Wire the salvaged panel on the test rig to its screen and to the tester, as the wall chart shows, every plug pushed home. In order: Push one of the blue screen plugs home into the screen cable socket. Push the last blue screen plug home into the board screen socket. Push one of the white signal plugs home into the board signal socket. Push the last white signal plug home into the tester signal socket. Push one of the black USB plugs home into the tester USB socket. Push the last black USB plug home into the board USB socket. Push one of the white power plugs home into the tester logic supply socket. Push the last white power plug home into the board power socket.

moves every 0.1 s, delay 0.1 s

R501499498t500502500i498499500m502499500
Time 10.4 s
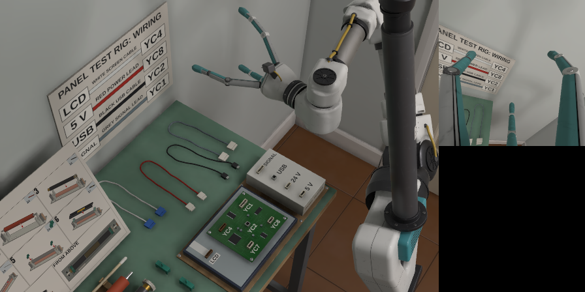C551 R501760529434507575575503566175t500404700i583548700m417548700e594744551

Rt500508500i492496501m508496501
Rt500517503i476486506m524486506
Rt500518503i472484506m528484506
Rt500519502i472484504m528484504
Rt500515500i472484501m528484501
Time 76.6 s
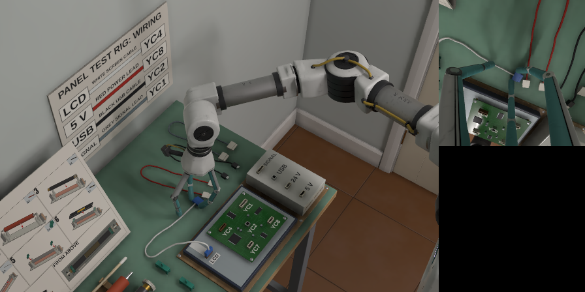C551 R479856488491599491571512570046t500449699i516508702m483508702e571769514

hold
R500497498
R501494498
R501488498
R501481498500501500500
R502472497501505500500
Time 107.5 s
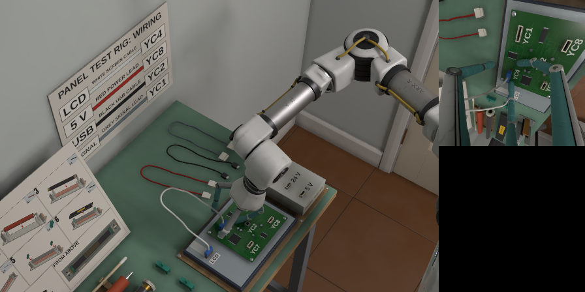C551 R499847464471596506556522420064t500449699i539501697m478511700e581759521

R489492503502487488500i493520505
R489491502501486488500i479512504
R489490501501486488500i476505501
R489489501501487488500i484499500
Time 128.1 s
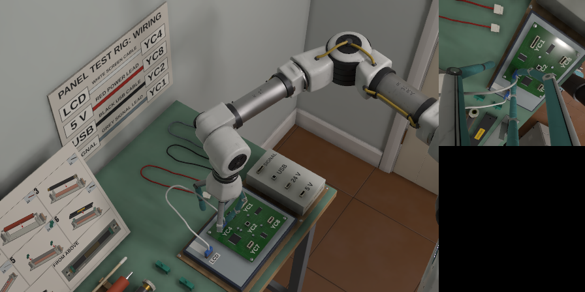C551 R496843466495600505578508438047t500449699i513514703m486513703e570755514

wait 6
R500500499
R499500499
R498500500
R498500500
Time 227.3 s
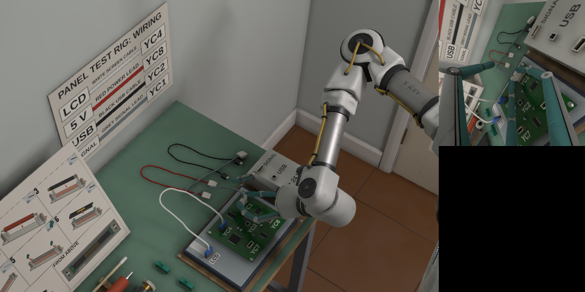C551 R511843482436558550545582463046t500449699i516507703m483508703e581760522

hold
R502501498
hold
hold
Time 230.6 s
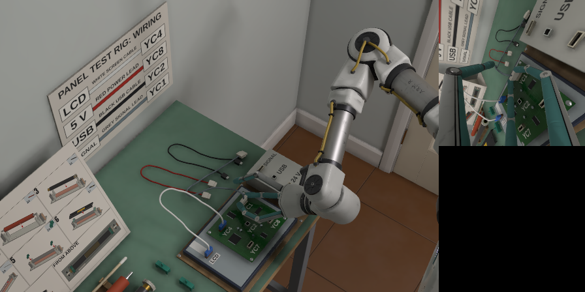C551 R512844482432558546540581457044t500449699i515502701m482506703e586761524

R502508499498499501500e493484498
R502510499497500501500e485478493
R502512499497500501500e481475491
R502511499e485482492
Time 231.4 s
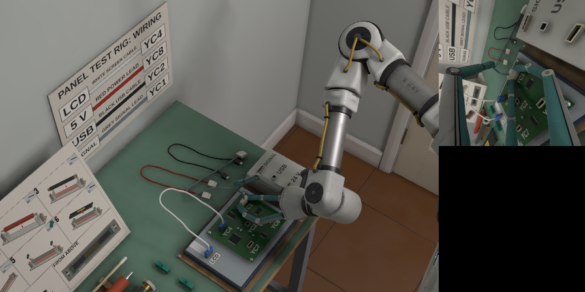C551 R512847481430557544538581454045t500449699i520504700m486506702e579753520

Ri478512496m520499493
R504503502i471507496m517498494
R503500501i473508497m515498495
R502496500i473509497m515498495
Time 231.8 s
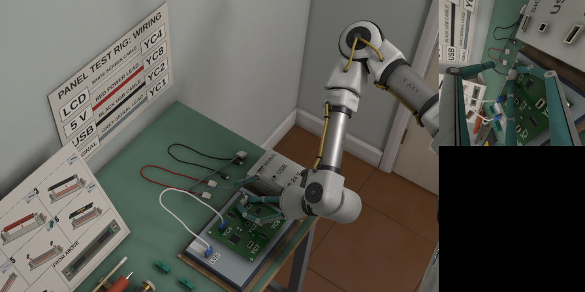C551 R513847482431557544538580454046t500449699i515507701m481504702e579752521

R500496499i472507495m515498495
Ri470504493m514498496
Ri468498489m512499496
Ri471494489m511500497
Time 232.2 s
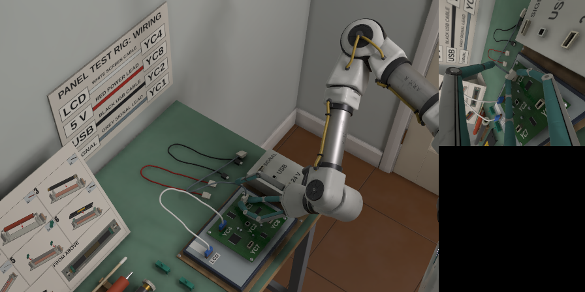C551 R513846483431558544538580454046t500449699i511512703m480499700e580751521

Ri474490490m511500497
R500499498500500500500i476487490m510500497
Ri478484490m509500497
Ri480483490m509500497
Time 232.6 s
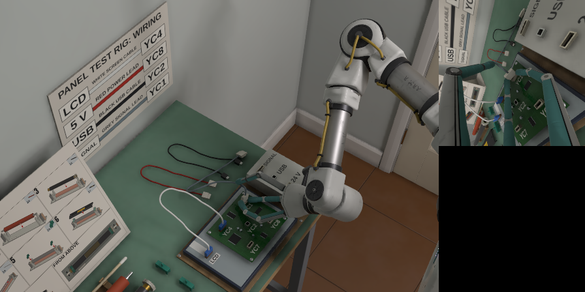C551 R514846483432558544539580454044t500449699i510508702m480496698e580752521

Ri482483490m509500497
Ri484484490m508500497
R497497499m508500497
Ri485488491m508500497
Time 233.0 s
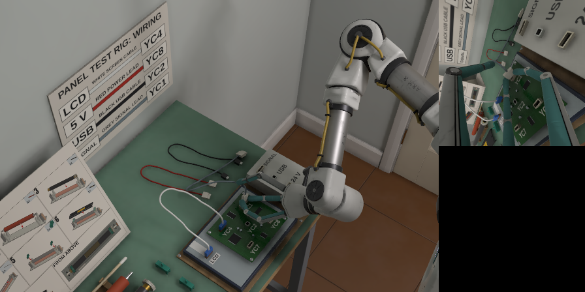C551 R514846482432558544539580454042t500449699i509498698m479493696e580752521

Ri486497493m509499497
Ri486505495
Ri487513497m509499497
Ri489516499m509499497
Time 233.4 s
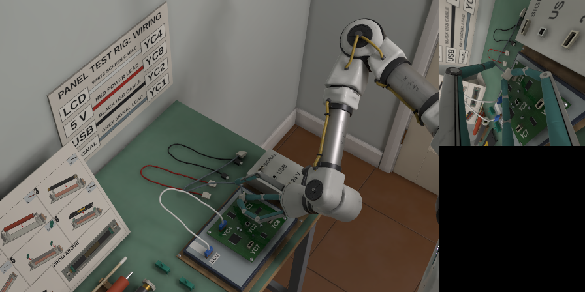C551 R513846483432558544538580454042t500449699i505507697m480490695e580751521

hold
Ri511489503
Ri514488504
Ri510492502
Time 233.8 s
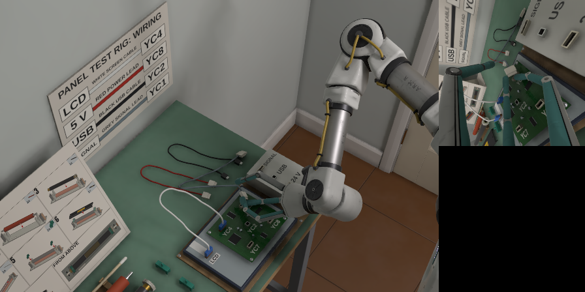C551 R513846482432558544538580454039t500449699i509504700m487490693e580751521

Ri502500500
Ri499502500
Ri499501500
hold
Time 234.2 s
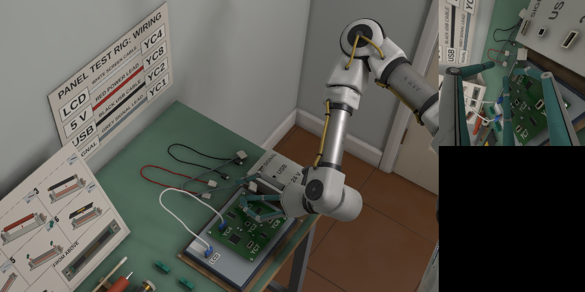C551 R513846483432558544538580454040t500449699i510505700m487490693e580751521

hold
hold
Ri511507500m494521507
Rm492522507
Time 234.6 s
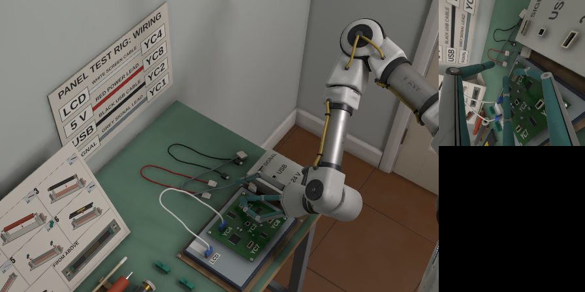C551 R513846483432558544538580454039t500449699i511506699m486495694e580751521

Ri514509500
Ri506503500
Ri501501500m497503500
Ri499500500m496504500
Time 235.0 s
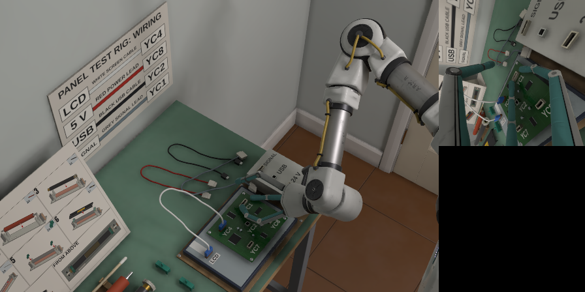C551 R513846483432558544538580454055t500449699i523512699m479512700e580751521

Ri497500500m499501500
Ri497500500m501499500
hold
Ri500499500
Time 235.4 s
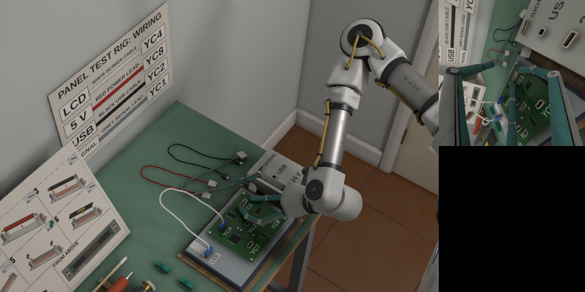C551 R513846483432558544538580454054t500449699i520512699m479512699e580751521

Ri501500500
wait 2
R500493498i501500500
R500487499
R500480500500499499500
R500477502501497496500
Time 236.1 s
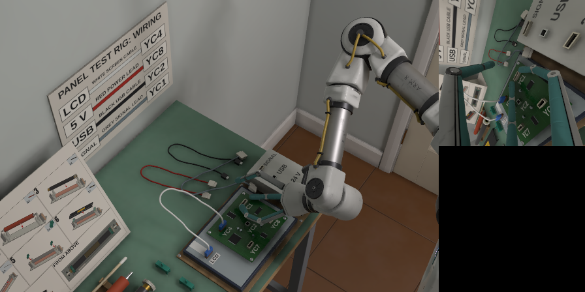C551 R513843483432558544539580454054t500449699i521512699m479512699e581750521

R499481505501492491500e523465508
R497488508501488486500
R496495511501485482500e533464509
R495498512501485481500e538477513
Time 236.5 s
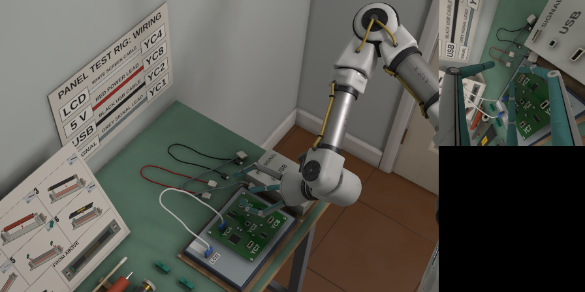C551 R513840485435566538553575460054t500449699i521512699m479512699e588739524

R495500513501484480500e539489514
R494500512501484480500e535494513
R494500513501483480500e531498511
R493500512501483481500e522498507
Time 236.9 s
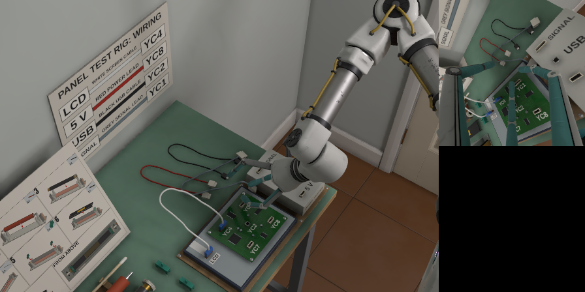C551 R512841489445579529574561471054t500449699i521512699m479512699e598736527

R493500512500483481500e516503505
R493500511500483481500e509503503
R493500512500483480500e503500501
R493501511501483480500
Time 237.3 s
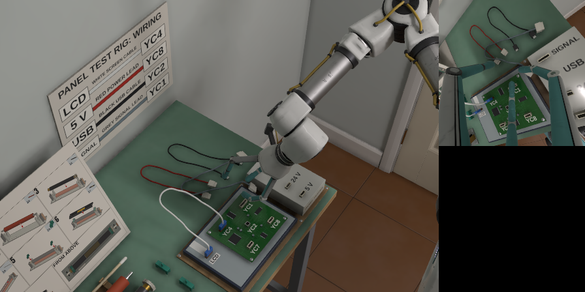C551 R511842492459589520589544486054t500449699i521512699m479512699e601736528

R493501511501483481500
R493501511501483481500
R493501511501483481500
R493502511501483481500
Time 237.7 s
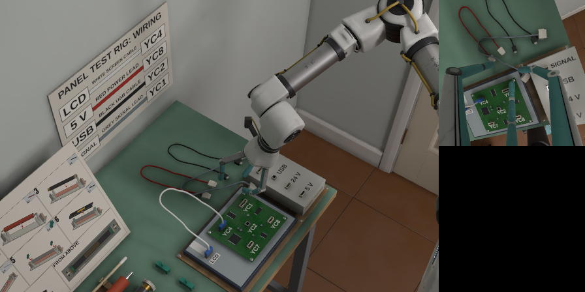C551 R510843496475596515597524503054t500449699i521512699m479512699e596735526

R494502508501485483500
R495501506501488486500
R498500503
hold
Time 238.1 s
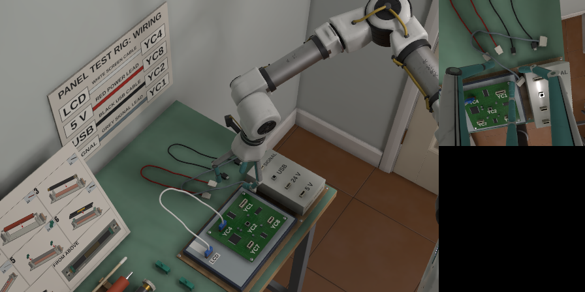C551 R509844499490599513598508517054t500449699i521512699m479512699e590735524

hold
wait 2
Ri494497500m505497500
hold
Ri494497500m506497500
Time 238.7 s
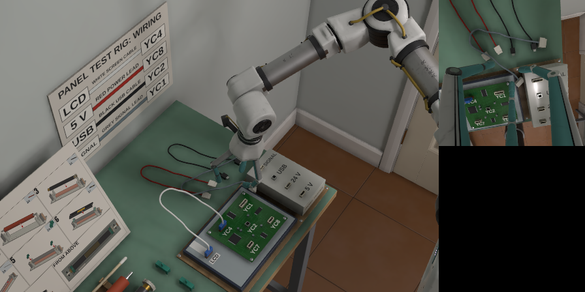C551 R509844499491599513598507518050t500449699i518511699m481511699e589735523

Ri496498500m504498500
Rm503498500
Ri499499500
hold
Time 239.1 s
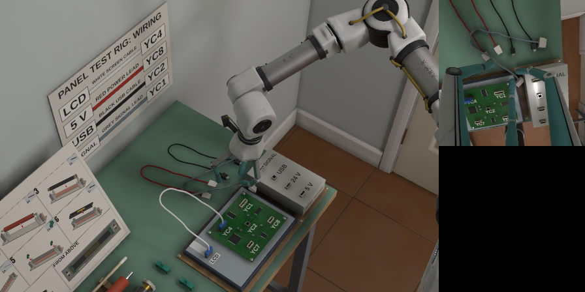C551 R509844499490599513598507518042t500449699i513508699m487508699e589735524

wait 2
R501503498
R501508498
R501512498
R501514498
R501512498
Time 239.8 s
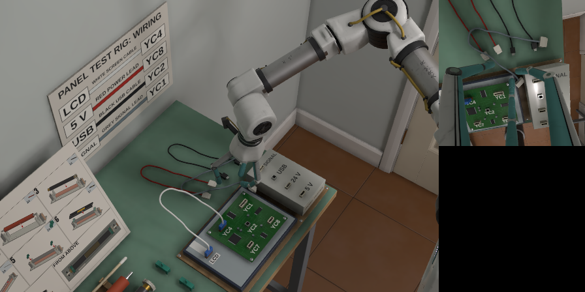C551 R509847499491599513598507518042t500449699i513508699m487508699e588737523

R501510498
hold
hold
hold
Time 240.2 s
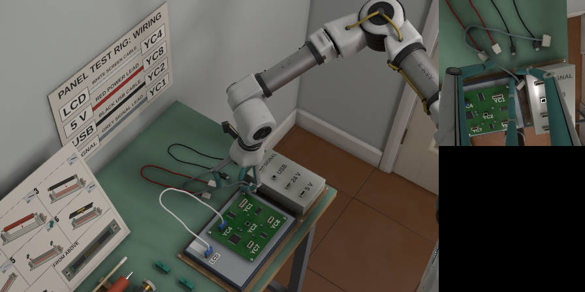C551 R509850499491599513598507518042t500449699i513508699m487508699e588738523

hold
Ri487492496m507496500
Rm519489494
Ri489494497
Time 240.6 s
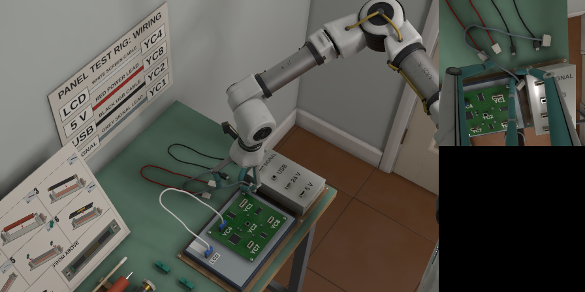C551 R509850498490599513598507518034t500449699i507504698m490506699e588738523

Rm513493495
hold
hold
hold
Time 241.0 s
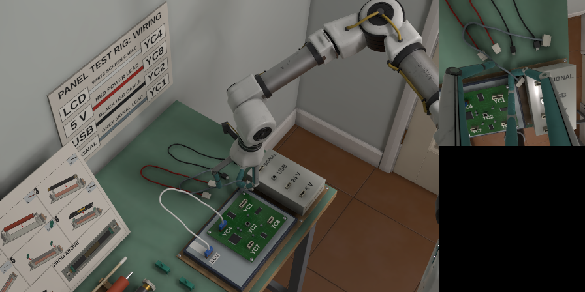C551 R509850498490599513598507518027t500449699i507501698m500498696e588738523

hold
hold
hold
hold
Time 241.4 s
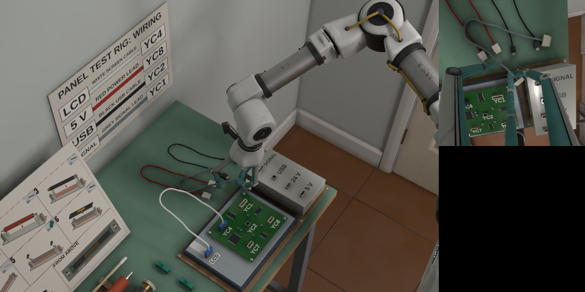C551 R509850498490599513598507518031t500449699i505504698m504494694e588738523

hold
R500496498
R500492498499501500500
R500487498498502499500
R499484497497504499500
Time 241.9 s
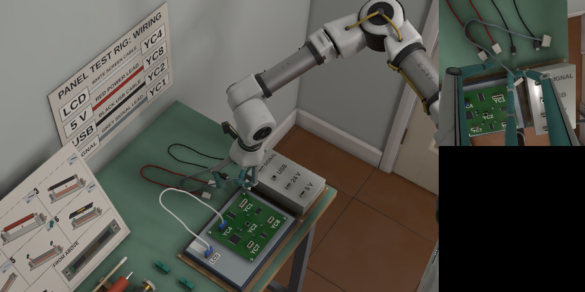C551 R509849498491599512598507518031t500449699i505504698m504494694e588738524

R496485495496508500500
R493488491496513501500
R490491488496518502500e494499497
R487494485496521503500e490499495
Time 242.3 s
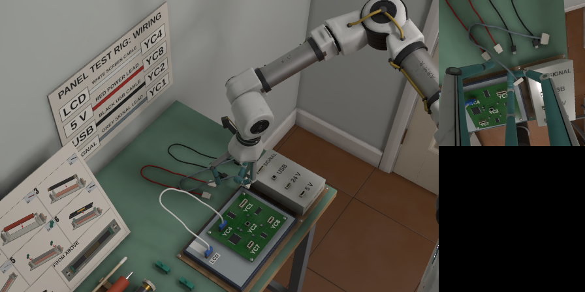C551 R508845497491599509599508508031t500449699i505504698m504494694e588737523

R486496484495522503500e490499495
R486497483495523503500
R486498484495523503500
R487499485496523503500
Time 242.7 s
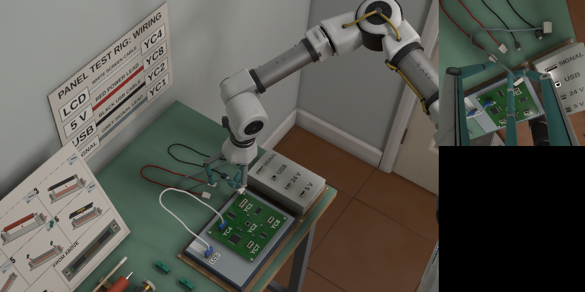C551 R503844492490599506598511484031t500449699i504504698m504494694e584737521

R490502486497520503500
R494506487498517502500
R497508490499513501500
R499508492499510500500
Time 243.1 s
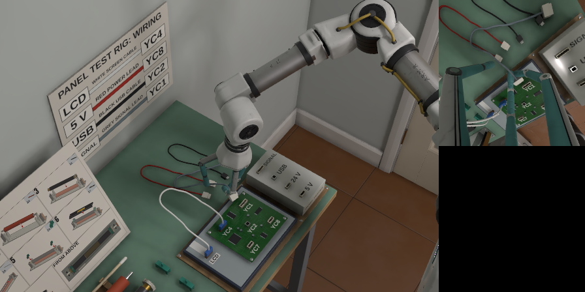C551 R500845488489599505592512463031t500449699i504504698m504494694e581737520

R500505495500506500500
hold
hold
hold
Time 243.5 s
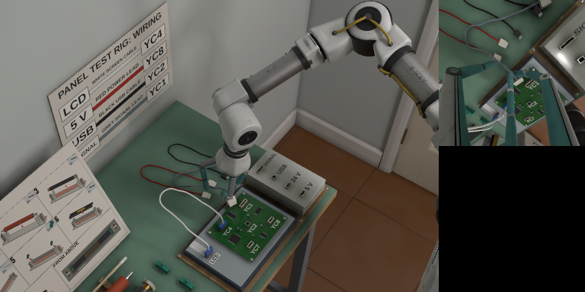C551 R500847487489599505589512456031t500449699i504504698m504494694e580738519

hold
hold
hold
hold
hold
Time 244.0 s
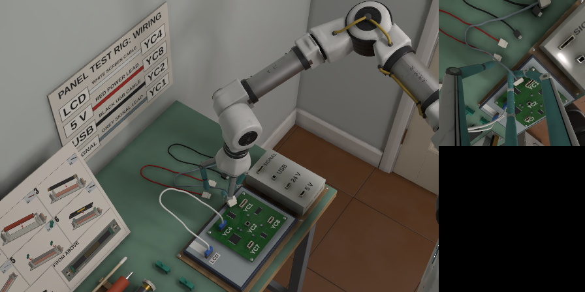C551 R500847487489599506589512457031t500449699i504504698m504494694e580738519

hold
R503501499
R505504498
R507506498
R507506497
hold
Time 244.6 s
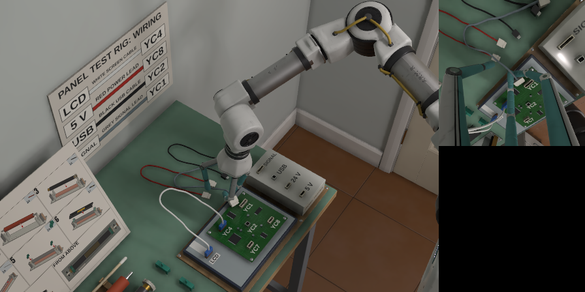C551 R501849487489599506589512457031t500449699i504504698m505494694e580738520

hold
hold
hold
Ri515507502m486512505
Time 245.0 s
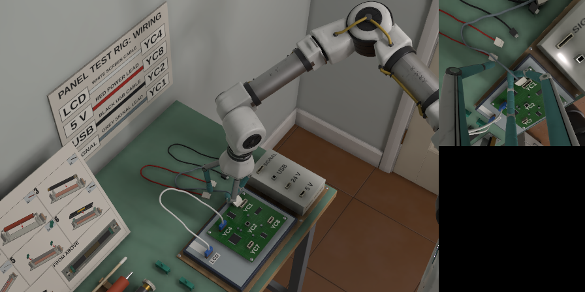C551 R502850487489599506589512457031t500449699i504504698m505494694e580739520

Ri517508502m483514505
Rm482513505
Rm483510502
Rm482512502
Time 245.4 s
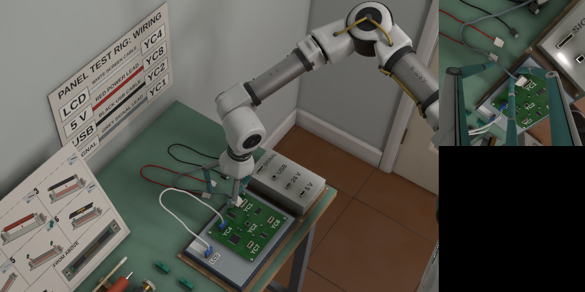C551 R502850487489599506589512456046t500449699i520512700m488505698e580739520

Rm483515501
Rm483518501
Rm484521502
R502501497m487522504
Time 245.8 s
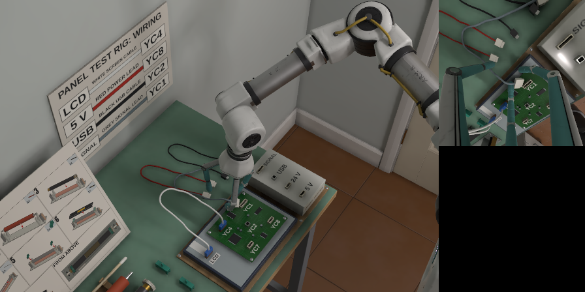C551 R501849487489599506589513456055t500449699i521512700m476511697e581738520

Rm495520504
Rm501517504
Rm505515504
Rm507514504
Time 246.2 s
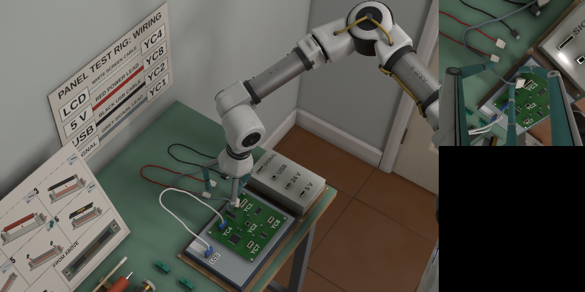C551 R501849487488599505589513456055t500449699i521512700m478513699e581738520

hold
Rm504514502
Rm499514501
Rm494515499
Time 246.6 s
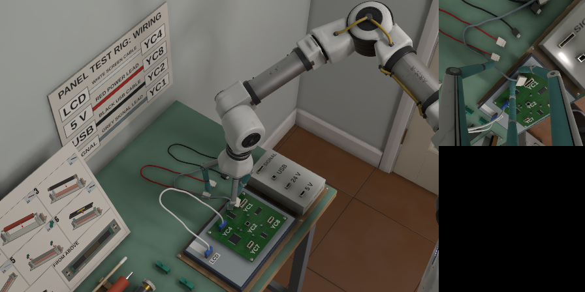C551 R501849486488599505589513456051t500449699i521512700m483512701e581738520

Rm491515497
R503499499m491513497
R502494497m488514499
R502489496m488513502
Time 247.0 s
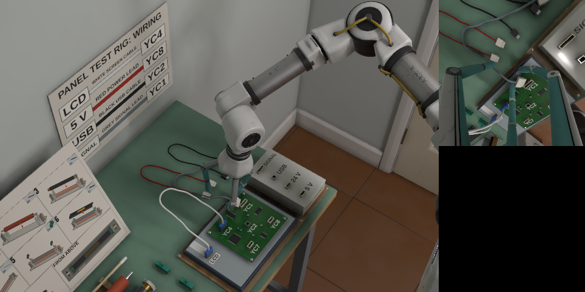C551 R501849487489599505589513456055t500449699i521512700m478514696e581738520

R502486497m495507504
R503485498m509493505
R504486498
R504490497
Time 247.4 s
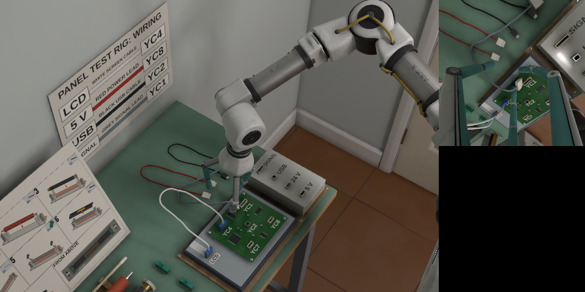C551 R502845487489599506589512456061t500449699i521512700m472520702e582736520

Rm503497500
hold
R501498499
hold
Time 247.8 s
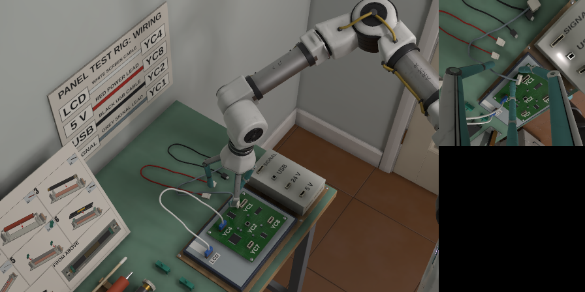C551 R502844486489599506589512457055t500449699i521512700m478515703e582736520

hold
hold
hold
hold
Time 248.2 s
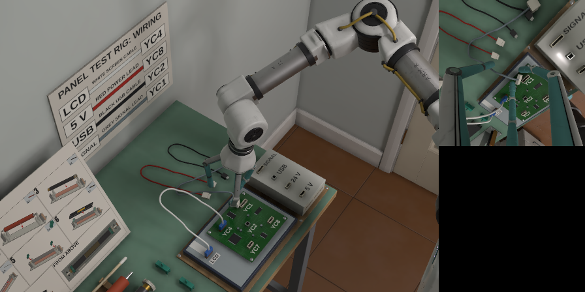C551 R502844486489599506589512457055t500449699i521512700m478515703e582736520

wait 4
R500495498
R499492497
R499491497496497501500
R500493498492493502500
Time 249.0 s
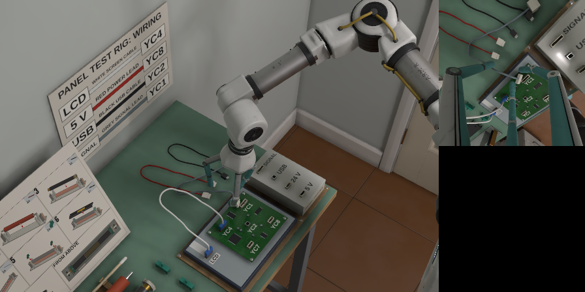C551 R502842486489599505589512457055t500449699i521512700m478515703e583735520

R502497500487489503500
R503499501484486503500
R503501502483486503500
R502501502485487503500
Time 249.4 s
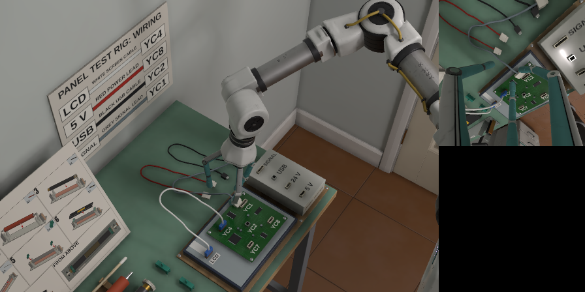C551 R502842485487599491593509466055t500449699i521512700m478515703e590741525

R502501501489491503500
hold
hold
hold
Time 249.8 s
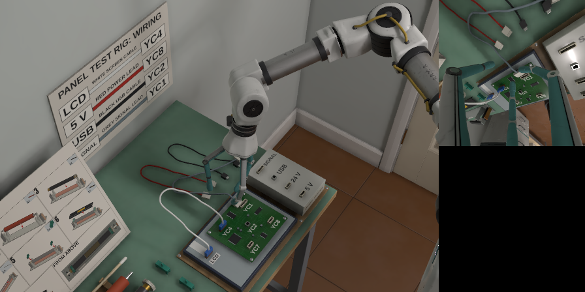C551 R503842485485597478596509474055t500449699i521512700m478515703e594746527

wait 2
Ri502501499m498500499
Ri502501500m499499498
Ri502501500m499499498
Rm500499498
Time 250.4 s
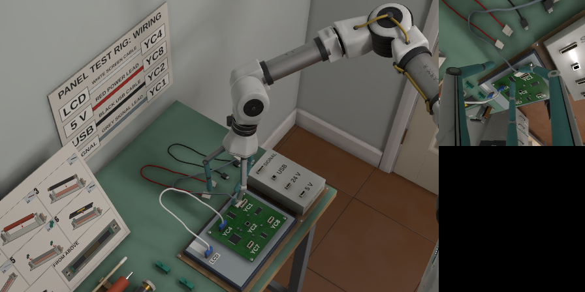C551 R503842485485596478596509474057t500449699i523513700m477514700e595746527

R500498499
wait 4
R501500498502504497500
R500501498503508494500
R500502498505512490500e479489490
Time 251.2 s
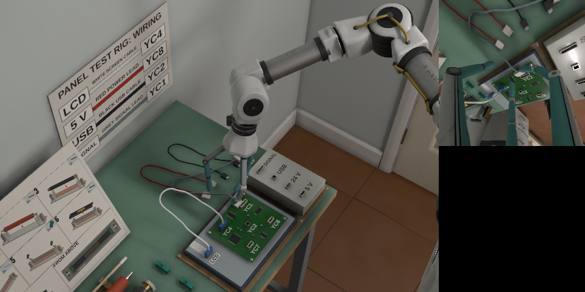C551 R503842485486597479596508472057t500449699i523513700m477513700e593745527

R499502498506515488500
R499502498507517487500
R499502498507518487500
R499504498506517487500
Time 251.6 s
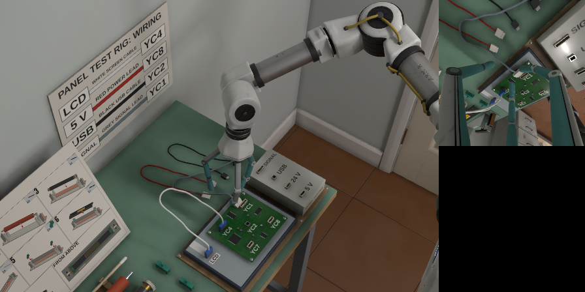C551 R503843485495599486591498458057t500449699i523513700m477513700e585742523

R499504498505514489500
R500506499504509492500
R501507499
R501507499
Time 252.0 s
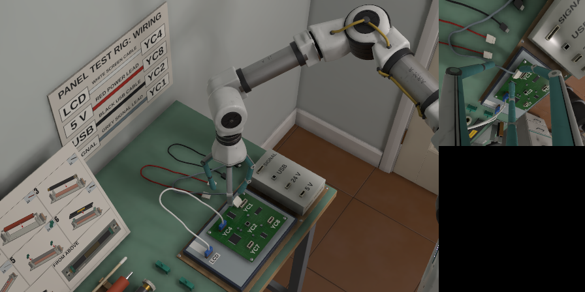C551 R503845485505599491583490445057t500449699i523513700m477513700e578741519

R501507499
hold
hold
hold
